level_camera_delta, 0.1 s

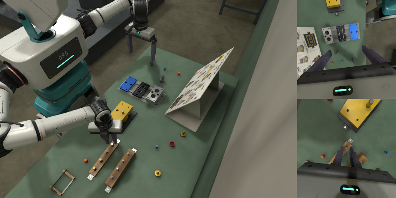R -170 814 370, 0 100 1, 100 0 -1, 26. L -33 653 792, 0 100 0, -86 0 51, 128. Base. Camera 882, 0 80 60, 100 -1 0

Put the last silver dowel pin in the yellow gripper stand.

R500503498500500500500 L500500500500500500500 B500500500
